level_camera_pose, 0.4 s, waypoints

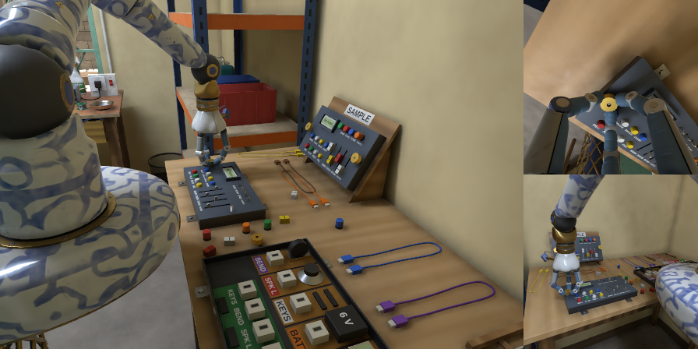R -139 380 880, 0 100 0, 56 0 -83, 18, tips 0 -19 146, 12 8 145, -14 8 145. Base. Camera 426, 1 43 90, 100 -1 0
R465595470500600500556500417018t500500500i500500500m500500500 B500500500

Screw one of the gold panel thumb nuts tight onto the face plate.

R466594471500600501502501400005t500499500i500499500
